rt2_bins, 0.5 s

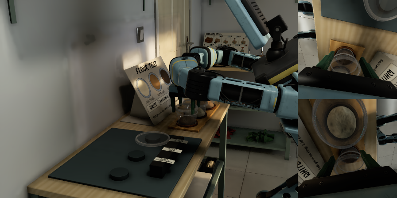R 489 -174 897, 1 12 -99, -98 20 1, 79. L 507 -81 894, -2 -12 -99, 98 -19 0, 79. Base. Camera 333 1322 1370, 22 -93 -28, -97 -22 -3

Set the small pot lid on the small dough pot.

0 127 128 125 128 128 128 76 127 128 126 128 128 128 76 128 128 128
